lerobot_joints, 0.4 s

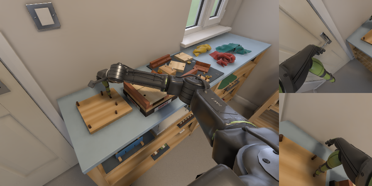R joints 70 30 -73 85 34 -56 51, 656 -103 66, 27 5 -96, 95 18 28, 96, tips 18 -12 123, 24 106 124, 7 106 125, -10 40 66, -21 39 59. L joints 109 64 -72 102 83 -93 36, 479 329 318, 0 0 -100, -100 0 0, 96, tips 15 12 123, 21 -106 124, 4 -106 125, -13 -107 122, -28 -104 102. Torso joints 340. Base. Camera 94 -35 513, 65 -33 -68, -45 -89 0
{"right_j1.pos": 70.1, "right_j2.pos": 30.2, "right_j3.pos": -73.0, "right_j4.pos": 84.5, "right_j5.pos": 33.7, "right_j6.pos": -56.2, "right_j7.pos": 51.1, "right_grip.pos": 100, "right_thumb_x.pos": 18.2, "right_thumb_y.pos": -12.1, "right_thumb_z.pos": 122.8, "right_index_x.pos": 24.1, "right_index_y.pos": 106.2, "right_index_z.pos": 124.0, "right_middle_x.pos": 6.6, "right_middle_y.pos": 106.4, "right_middle_z.pos": 125.4, "right_ring_x.pos": -9.6, "right_ring_y.pos": 40.0, "right_ring_z.pos": 65.9, "right_little_x.pos": -21.1, "right_little_y.pos": 39.3, "right_little_z.pos": 59.3, "left_j1.pos": 108.6, "left_j2.pos": 64.4, "left_j3.pos": -71.6, "left_j4.pos": 101.7, "left_j5.pos": 82.6, "left_j6.pos": -93.3, "left_j7.pos": 35.8, "left_grip.pos": 100, "left_thumb_x.pos": 15.1, "left_thumb_y.pos": 12.0, "left_thumb_z.pos": 123.1, "left_index_x.pos": 21.1, "left_index_y.pos": -105.7, "left_index_z.pos": 124.2, "left_middle_x.pos": 4.0, "left_middle_y.pos": -106.2, "left_middle_z.pos": 125.3, "left_ring_x.pos": -12.5, "left_ring_y.pos": -106.9, "left_ring_z.pos": 121.5, "left_little_x.pos": -28.1, "left_little_y.pos": -104.4, "left_little_z.pos": 102.2, "t1.pos": 339.7, "forward.pos": 0.0, "left.pos": 0.0, "turn_left.pos": 0.0}

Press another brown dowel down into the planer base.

{"right_j1.pos": 67.5, "right_j2.pos": 30.4, "right_j3.pos": -73.6, "right_j4.pos": 84.0, "right_j5.pos": 29.9, "right_j6.pos": -53.7, "right_j7.pos": 52.9, "right_grip.pos": 100, "right_thumb_x.pos": 17.1, "right_thumb_y.pos": -12.1, "right_thumb_z.pos": 122.7, "right_index_x.pos": 24.1, "right_index_y.pos": 106.2, "right_index_z.pos": 124.0, "right_middle_x.pos": 6.6, "right_middle_y.pos": 106.6, "right_middle_z.pos": 125.3, "right_ring_x.pos": -9.7, "right_ring_y.pos": 40.0, "right_ring_z.pos": 65.8, "right_little_x.pos": -20.9, "right_little_y.pos": 39.2, "right_little_z.pos": 59.3, "left_j1.pos": 108.6, "left_j2.pos": 64.1, "left_j3.pos": -71.7, "left_j4.pos": 101.4, "left_j5.pos": 82.5, "left_j6.pos": -93.3, "left_j7.pos": 35.7, "left_grip.pos": 100, "left_thumb_x.pos": 15.1, "left_thumb_y.pos": 12.0, "left_thumb_z.pos": 123.1, "left_index_x.pos": 21.1, "left_index_y.pos": -105.7, "left_index_z.pos": 124.2, "left_middle_x.pos": 4.0, "left_middle_y.pos": -106.2, "left_middle_z.pos": 125.3, "left_ring_x.pos": -12.5, "left_ring_y.pos": -106.9, "left_ring_z.pos": 121.5, "left_little_x.pos": -28.1, "left_little_y.pos": -104.4, "left_little_z.pos": 102.2, "t1.pos": 339.3, "forward.pos": -0.1, "left.pos": 0.2, "turn_left.pos": 0.0}
